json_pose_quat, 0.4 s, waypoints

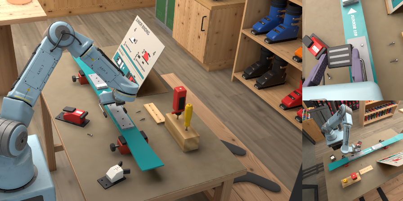R 530 259 132, 1 77 -64, 100 0 0, 53. Base. Camera 38 -1106 1069, 37 75 -55, 91 -41 5
{"arm": {"position": [0.530, 0.259, 0.132], "rotation": [0.298, -0.641, -0.640, -0.301], "gripper": 0.053}, "base": [0.000, 0.000, 0.000]}

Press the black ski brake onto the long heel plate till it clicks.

{"arm": {"position": [0.563, 0.285, 0.111], "rotation": [0.299, -0.639, -0.642, -0.301], "gripper": 0.044}}
